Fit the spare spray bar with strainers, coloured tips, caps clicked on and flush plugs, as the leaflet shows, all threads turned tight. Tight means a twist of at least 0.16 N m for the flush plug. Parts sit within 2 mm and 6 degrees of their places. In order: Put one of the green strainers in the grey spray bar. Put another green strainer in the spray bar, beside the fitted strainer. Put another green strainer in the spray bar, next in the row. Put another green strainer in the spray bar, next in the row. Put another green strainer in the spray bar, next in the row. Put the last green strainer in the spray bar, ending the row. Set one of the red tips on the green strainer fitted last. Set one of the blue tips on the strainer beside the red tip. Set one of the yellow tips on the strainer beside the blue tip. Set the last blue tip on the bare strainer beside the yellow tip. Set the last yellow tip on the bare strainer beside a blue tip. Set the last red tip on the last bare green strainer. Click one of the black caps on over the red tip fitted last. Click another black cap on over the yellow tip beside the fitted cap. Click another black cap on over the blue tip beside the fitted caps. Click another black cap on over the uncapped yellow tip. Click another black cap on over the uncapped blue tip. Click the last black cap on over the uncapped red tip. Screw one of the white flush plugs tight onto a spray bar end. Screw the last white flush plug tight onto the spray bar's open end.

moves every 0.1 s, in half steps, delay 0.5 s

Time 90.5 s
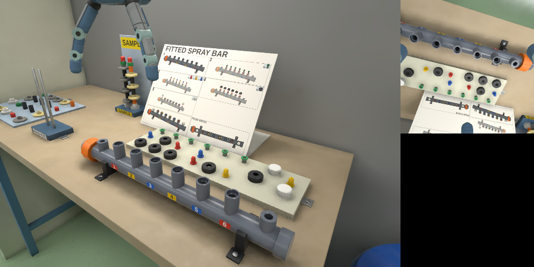C526 R471518355501600501436500577142t500418647i571541647m429541647e439425279

hold
B500501506
B501505520
B503509538
B504512552
B504514559
B503514556
B503511548
B502507533
B501503514
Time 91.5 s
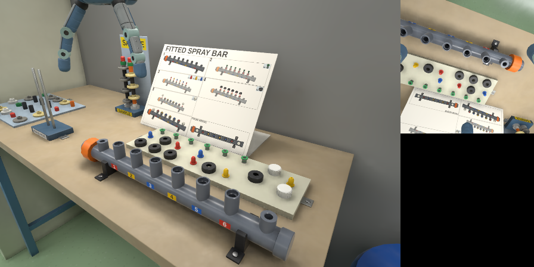C526 R460518362500600501429500570142t500418647i571541647m429541647e436425283

hold
hold
hold
hold
hold
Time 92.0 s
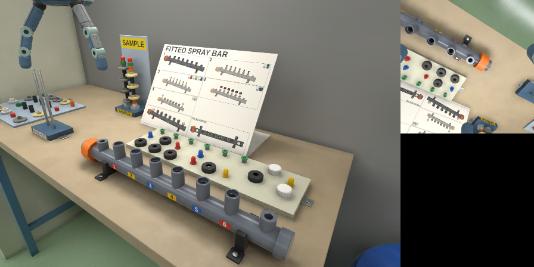C526 R442518370501600501419500559142t500418647i571541647m429541647e430425289

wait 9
R505506508500504500500t500512500i490494500m510494500
R510512517500508500500
R513520527500508500500t500510499i491495499m509495499
R517524533500508500500t500507499i491495499m509495499
R522532538500510500500t500506500i490495500m510495500
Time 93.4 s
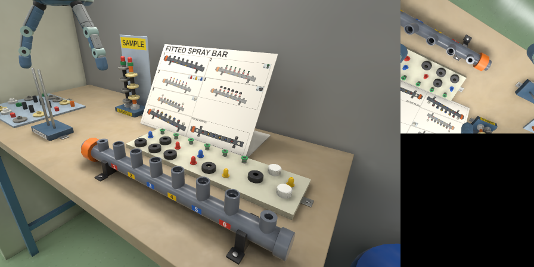C526 R442518370500600501419500559142t500418647i571541647m429541647e430425289

R524536546500510500500t500506500i489494500m510494500
R527536550500508500500t500506500i489494500m511494500
R527538550500508500500t500507500i490494500m510494500
R527538550502508500500t500508500i490494500m510494500
R527538550502508500500t500508500i490494500m510494500
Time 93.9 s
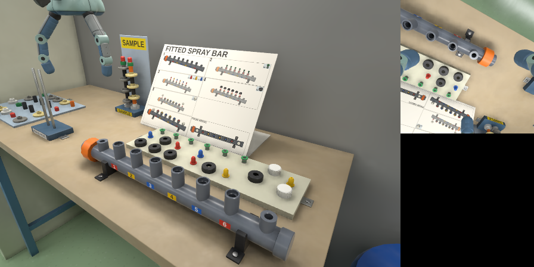C526 R446524377500600500424500565112t500434646i555532646m445532647e432429298

R526538548502508498500t500509500i490494500m510494500
R527540550500510498500t500509500i490494500m510494500
R525538550500510500500t500511500i490494500m510494500
R524536548502508500500t500512500i490494500m511494500
R526538548502508500500t500512500i489494500m511494500
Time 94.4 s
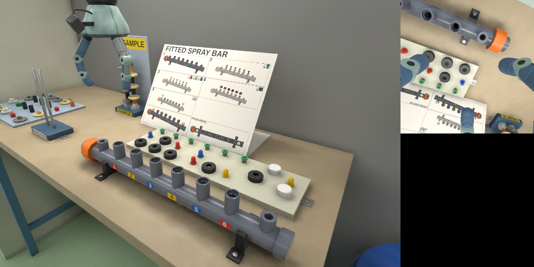C526 R453534391500600500429500571081t500445647i539523647m460523647e437437313

R526538548502508500500t500512500i495497500m506497500
R527538550502508500500t500512500i495497500m505497500
R527538550502510500500t500512500i497498500m503498500
R527538550500510498500t500505499i491495497m509495497
R527538550500508498500t500504500i498499500m501499500
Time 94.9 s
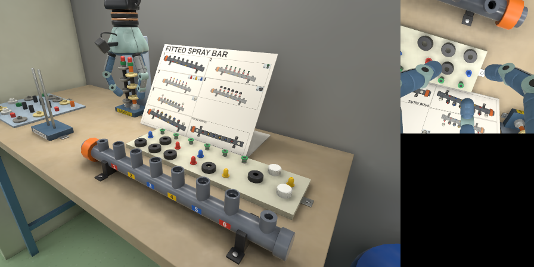C526 R460544404500600500436500577047t500462647i525514647m476514647e441449327

R524540548502508500500t500506498i492495497m508495497
R524544546502508500500t500513495i486492493m514492493
R522548540502508500500t500500501i503502501m497502501
R517552531502510500500
R510550519502510500500
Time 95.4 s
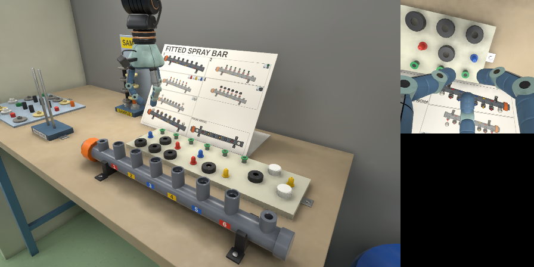C526 R468555418500600499442501582025t500476646i516510645m484509645e445465339

R503544508500508500500
R500534500
R500526500
R500512500
hold
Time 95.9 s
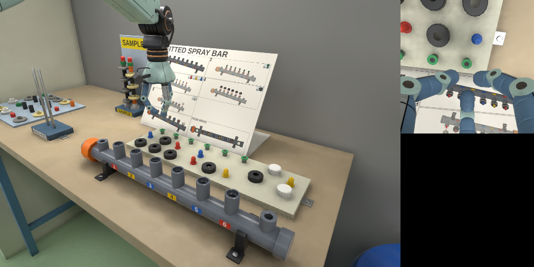C526 R473568427500600500449500586025t500479647i517510646m483510646e448482347

hold
R498516496
R497530492
R499534494
R500528498
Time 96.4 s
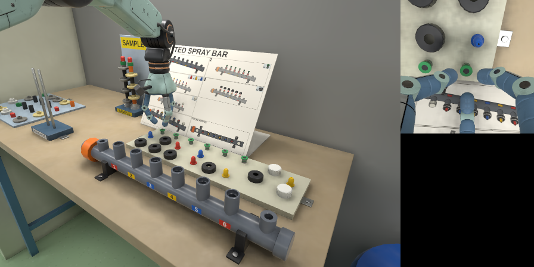C526 R473573427500600500451500587028t500478647i519511647m481511647e449485348

R500516500
R500504500
R500500500
Rt500506500i496497500m504498500
hold
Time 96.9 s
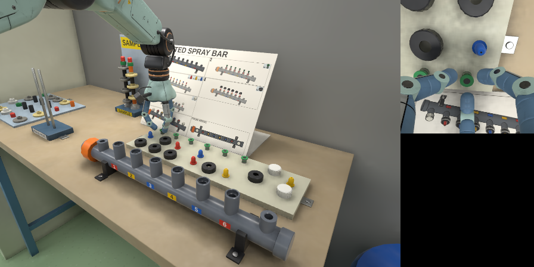C526 R472580426500600500451500587028t500478647i519511647m481511647e449486349

Rt500506500i496497500m504497500
Rt500506500i495498500m504497500
Rt500506500i495498500m504497500
Rt500502500i495497500m502499500
Rt500503498i496497498m505498498
Rt500504497i496497497m506497497
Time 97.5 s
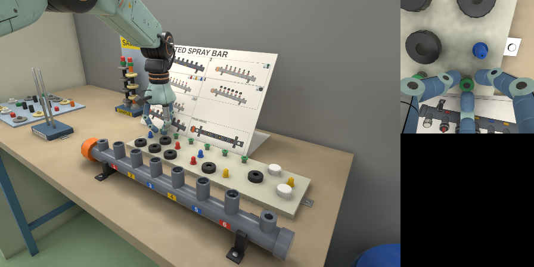C526 R472580426500600500451500587019t500484647i515509647m484509647e449487349

Rm505497497
hold
hold
R500482500
R500462496500502500500
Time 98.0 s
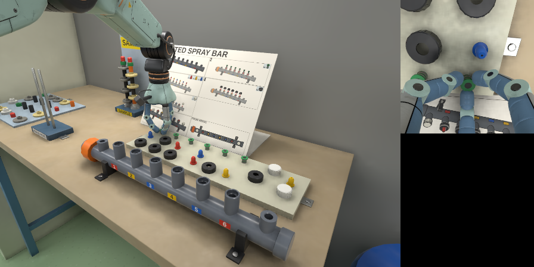C526 R472580426500600500451500587014t500486647i513508647m486508647e449487349

R492444477
R484438453500504500500
R475442430500504500500
R470452412500504500500
R467458407498504500500
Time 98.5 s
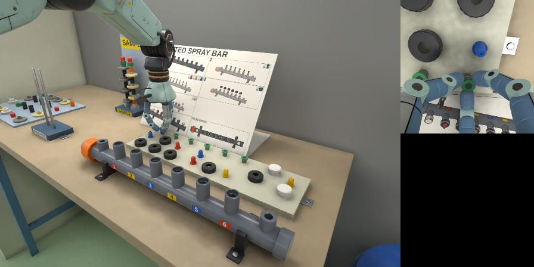C526 R472576426500600500451500587014t500487647i513508647m486508647e449484348

R469462406498504500500
R469462406
R467464405498504500500
R467470405
R470478414498504500500
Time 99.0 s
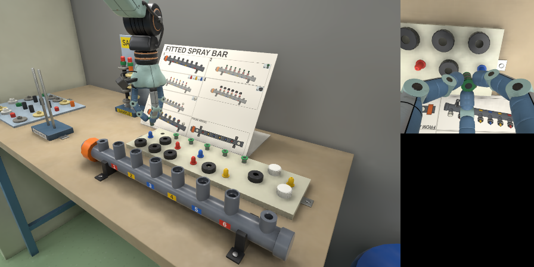C526 R466562407500600501455499589014t500487647i513508647m486508647e445457333

R476488432
R483496451496504502500
R492500475
R497500494498500500500
hold
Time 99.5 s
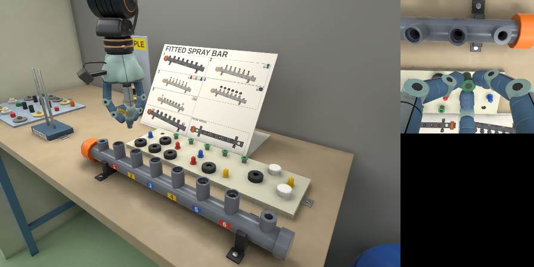C526 R457554381501600501458499591014t500487647i513508647m486508647e439438314

hold
R499512494511500509500
R501524490520500516500
R503526494515500511500t500503499i495497497m505499498
R502524498
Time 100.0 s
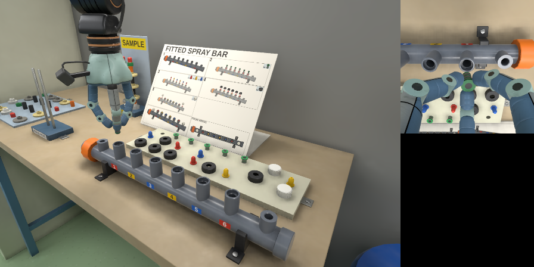C526 R455553375500600500459500591014t500487647i513508647m486508647e438435310

R498522500
R498518500
R500512500
R502508500t500502499i497498499m503498498
Rt500501500i499499500m501499500
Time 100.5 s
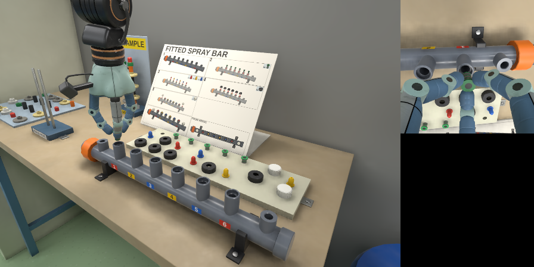C526 R455559374493599509459489591014t500486647i513508646m486508647e440435309

R500502500t500499500i501501500m499501500
Rt500497500i503502500m497502500
Rt500495500i504503500m496503500
Rt500494500i504502500m496502500
Ri502501500m499501500
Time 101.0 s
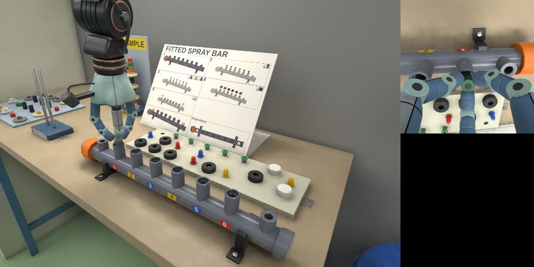C526 R455562374493599509459489591015t500486647i514508647m486508647e441437311

hold
Rm500499500
Rm500499500
hold
hold
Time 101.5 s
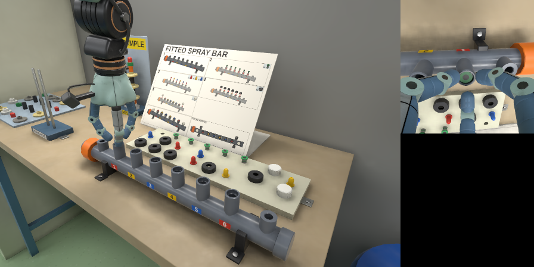C526 R455562374493599509459489591026t500479647i518510647m482511647e441437311

R507484509
R516470525500504500500
R533484551498510498500
R549508576496514498500
R558526589494518497500
R558536589494518497500t500499500i501500500m499501500
R558540589496518496500
R558540587498518496500
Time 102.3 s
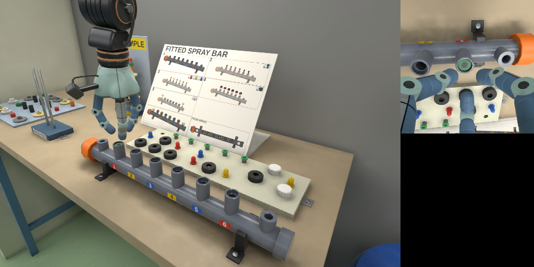C526 R459558379494599509462489592026t500479647i518510647m482510647e442438313

R558540585496518496500
R553536577496518496500
R542530564495518494500
R528520546497518494500
R514510523
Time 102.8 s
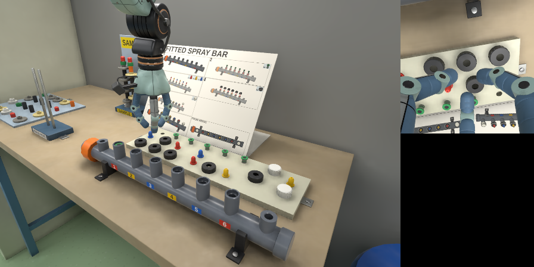C526 R474567403497600504478496597027t500478647i519510647m481511647e450458332

R503504508
hold
R500500500500500500500
hold
hold
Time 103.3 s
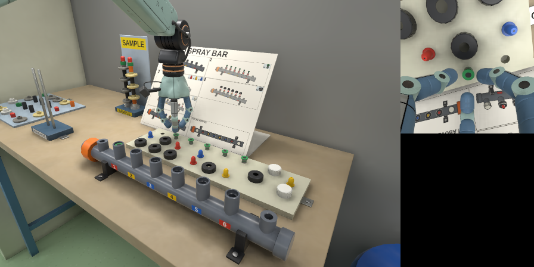C526 R484574418500600500492500600028t500478647i519511647m481511647e454478343

R498514498
R498528498
R500532500
R500526500
R500514500
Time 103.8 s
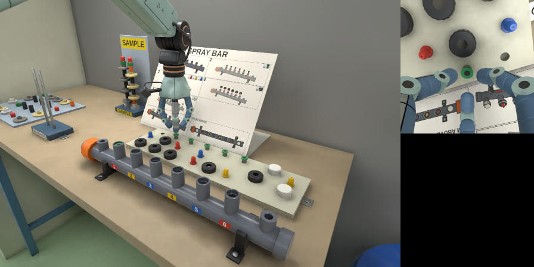C526 R484574418500600500492500600028t500478647i519511647m481511647e454478343

hold
hold
Rt500506500i495498500m505497500
hold
Rt500506500i495497500m505497500
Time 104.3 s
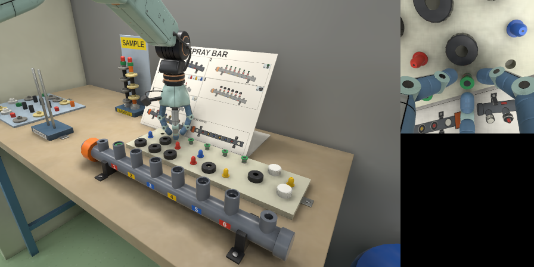C526 R484580418500600500492500600028t500478647i519511647m481511647e455481344

Rt500506500i495497500m505497500
Rt500506500i495497500m505497500
Rt500503499i498499499m503498499
Rt500504497i495497496m505497496
hold
Ri495497497m505497497
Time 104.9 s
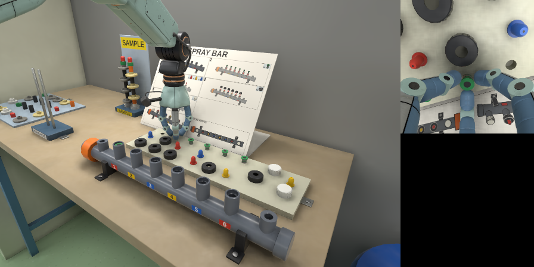C526 R484580418500600500492500600016t500484647i514508647m486508647e455481344

Ri496497498
hold
hold
R500482500
R498462496500498500500
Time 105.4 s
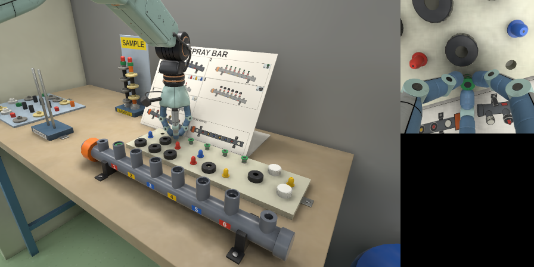C526 R484580418500600500492500600014t500486647i513508646m487508646e455481344

R492446477500492500500
R483438451500488500500
R477442428500486500500
R472454412500484500500
R469460404498484502500
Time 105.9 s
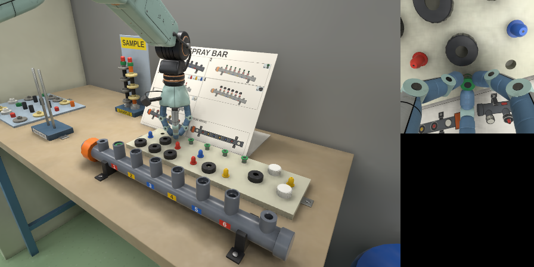C526 R484577418500600500492500600014t500486647i513508646m487508647e454479343

R467462403498486502500
R467462403498486500500
R467464403498484500500
R469470404498484500500
R472478412498486502500
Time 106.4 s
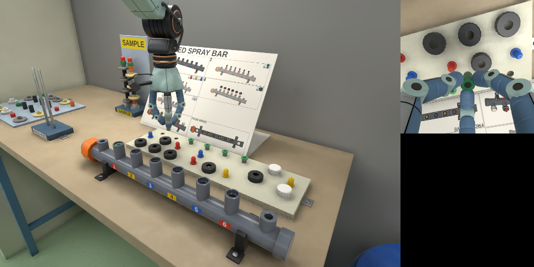C526 R478563401501600501480499598014t500486647i513508646m487508647e450454329

R477488430498486502500
R483498451496486500500
R492502475
hold
hold
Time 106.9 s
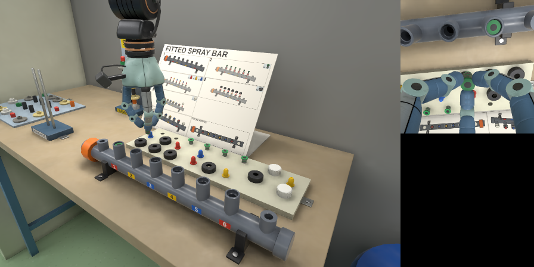C526 R470554374501600501466499594014t500486647i513508646m487508647e443436309

hold
R502512498
R502524498
R502528498
R500526500
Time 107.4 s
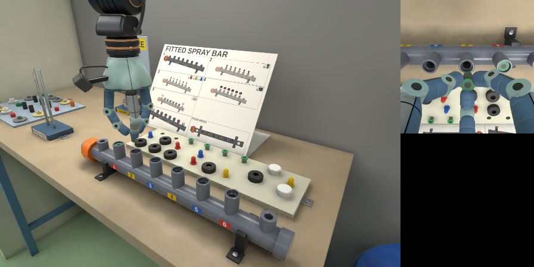C526 R467553365500600500459500591014t500486647i513508646m487508647e442434305

R500522500
R500518500
R500514500502500500500
R500510500t500503499i497499499m504499499
Rt500501500i499500500m501500500
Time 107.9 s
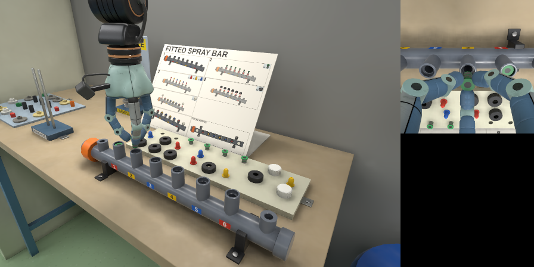C526 R467558365500600499459501591014t500486647i513508646m487508647e443436308

Rt500499500i501500500m499500500
Rt500497500i503501500m497501500
Rt500495499i504502499m496502499
Rt500496500
Rt500496500i502501500m498501500
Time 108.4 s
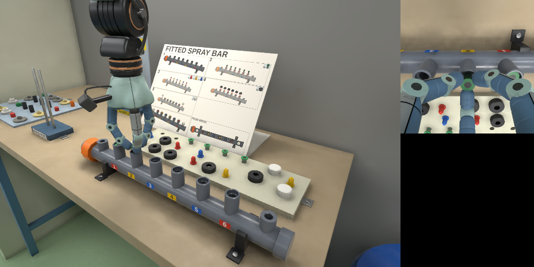C526 R467562365500600500459500591014t500486647i513508647m487508647e444437310

Rt500498500
hold
hold
R507482509
R516470525500502500500
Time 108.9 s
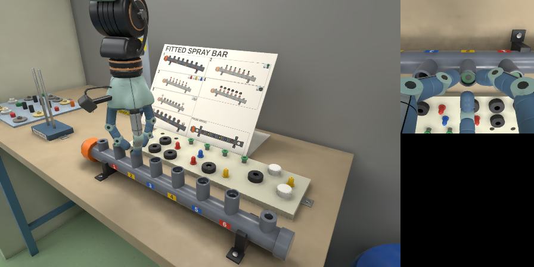C526 R467562365500600500459500591024t500480647i517510646m483510646e444437310

R533484551500510500500
R549506576500520500500t500499500i501500500m499500500
R558526587500522500500
R558534589500522500500i501501500m499501500
R558538589500524500500
R558538587502524498500
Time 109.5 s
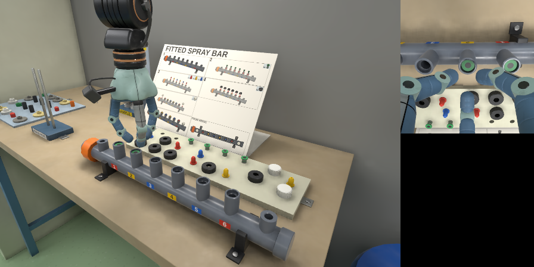C526 R471558371500600500462500593025t500479647i518510646m482510647e445438312

R556538583502522498500
R552536580502522498500
R542530564502522498500
R530520543502520500500
R514510521502514500500
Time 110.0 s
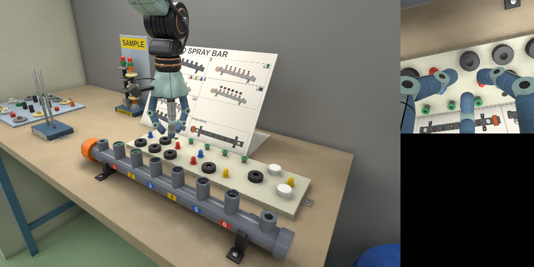C526 R486567394500600499483501599027t500478647i519511646m481511647e455457329

R505504508
R500500502
hold
R500502500
R500516500
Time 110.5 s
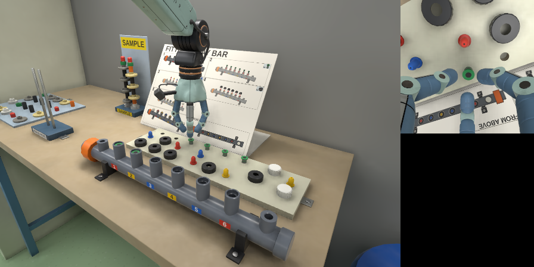C526 R496573409499600499501501600027t500478647i519511646m481511647e460475339

R498528500
R498532500
R500526500
R500514500
R500504500
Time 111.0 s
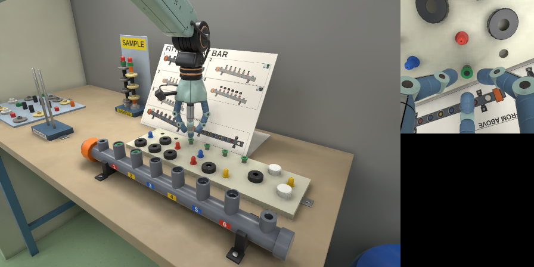C526 R496575409500600500502500600027t500478647i519511646m481511647e460476339

hold
Rt500505500i496498500m505497500
hold
Rt500505500i496498500
Rt500505500i496497500m505497500
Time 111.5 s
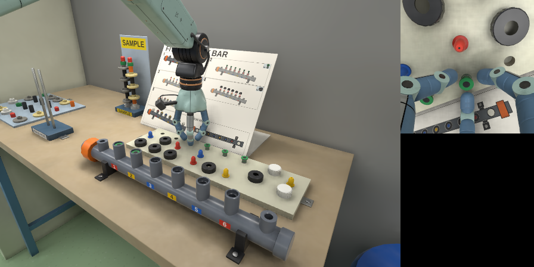C526 R496580409500600500502500600027t500478647i519511646m481511647e461478340

Rt500505500i496497500m505497500
Rt500503500i496497500m503498500
Rt500503498i496498498m504497497
Ri496498497m505497496
hold
Rm504498498
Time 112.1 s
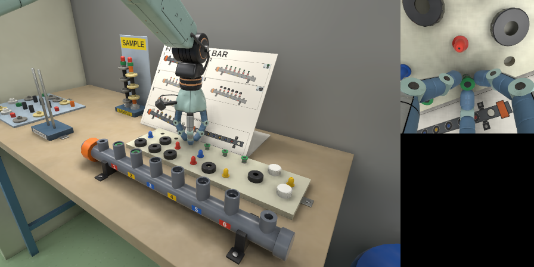C526 R496580409500600500502500600016t500485647i514508647m487508647e461478340

hold
hold
R500482500500498500500
R500462496500496500500
R492444475500490500500
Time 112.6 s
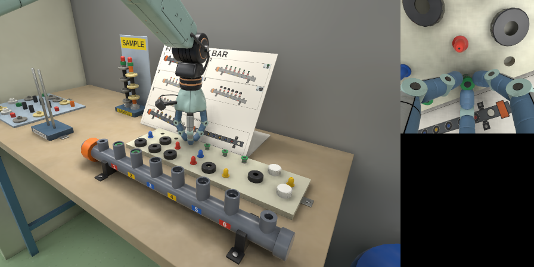C526 R496580409500600500502500600014t500485647i514508646m487507646e461478340

R483438449500484500500
R477442428500482500500
R472456412500482500500
R469462404498482500500
R469462402498482500500
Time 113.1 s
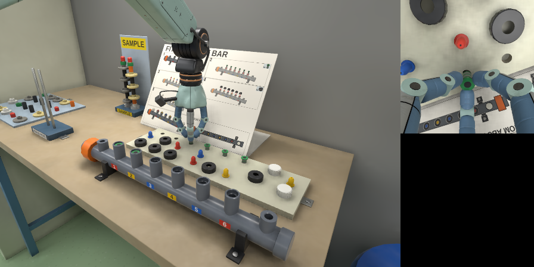C526 R496575408500600500499500600014t500485646i513508646m487507647e460472338

R469462402498482502500
R469464402498482502500
R469470404498480500500
R472478410498480500500
R477488430498482502500
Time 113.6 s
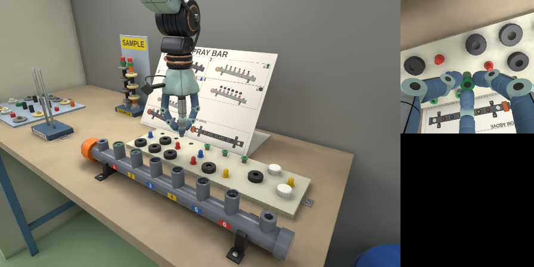C526 R489561387501600501482500598014t500485646i513508646m487507647e453448321

R483496449498484502500
R492500475498488500500
R497500492
R500500500498500500500
hold
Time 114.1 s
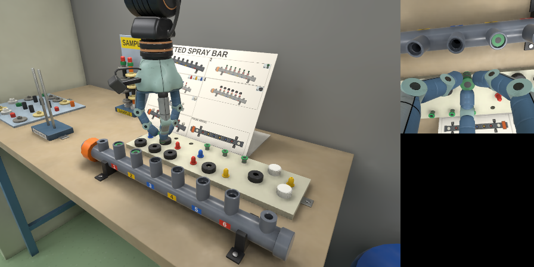C526 R481553361501600501465499594014t500485646i513508646m487507647e446434303

hold
R502514498501500506500
R504526498503500508500
R504530500503500506500
R500524500
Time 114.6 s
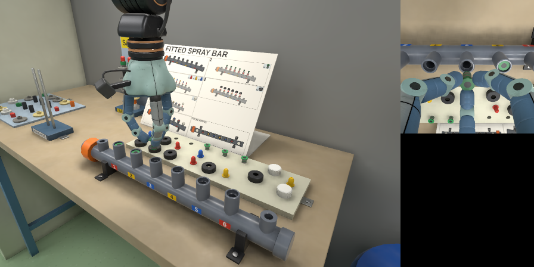C526 R479553357500600500459500591014t500485646i513508646m487507647e445433301

R498522500
R500518500
R500514500
R500508500i498498499m503499499
R500504500t500501500i499499500m501500500
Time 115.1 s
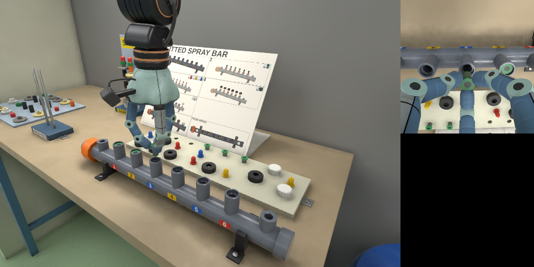C526 R479558356496600501459497591014t500485646i513508646m487507647e448435304

Rt500499500i501501500m499500500
Rt500497500i503502500m497501500
Rt500495500i504502500m496502500
Ri503502500
Ri501501500
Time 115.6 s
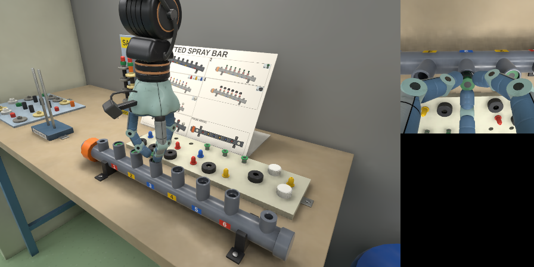C526 R479562356496600501459497591014t500485646i514508646m487508647e449436306

hold
hold
hold
R507484509
R516470525500496500500
